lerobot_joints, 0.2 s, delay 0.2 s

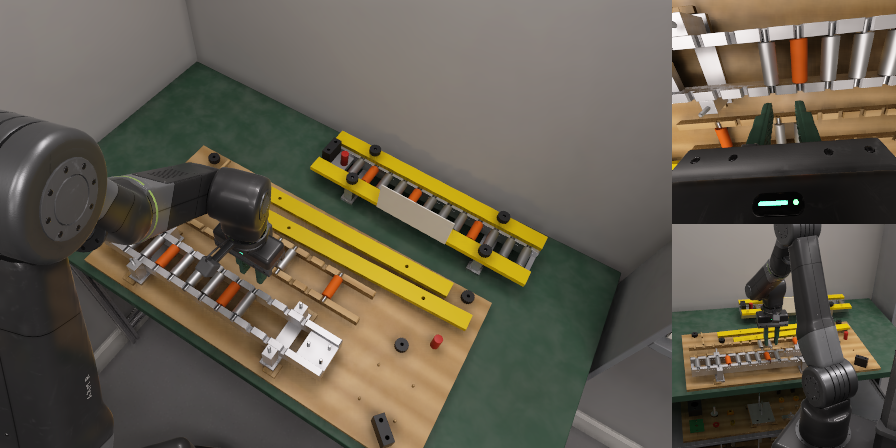R joints 32 37 98 0 46 16, 400 -285 90, 0 0 -100, 74 67 0, 26. Torso joints 445. Base. Camera -32 -258 905, 51 -21 -84, -28 -96 6
{"j1.pos": 31.6, "j2.pos": 36.5, "j3.pos": 97.7, "j4.pos": 0.2, "j5.pos": 45.9, "j6.pos": 16.2, "grip.pos": 24, "t1.pos": 445.0, "forward.pos": 0.0, "left.pos": 0.0, "turn_left.pos": 0.0}

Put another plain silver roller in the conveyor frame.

{"j1.pos": 31.7, "j2.pos": 45.1, "j3.pos": 86.2, "j4.pos": 0.2, "j5.pos": 48.8, "j6.pos": 16.1, "grip.pos": 24, "t1.pos": 445.0, "forward.pos": -0.1, "left.pos": 0.0, "turn_left.pos": 0.0}
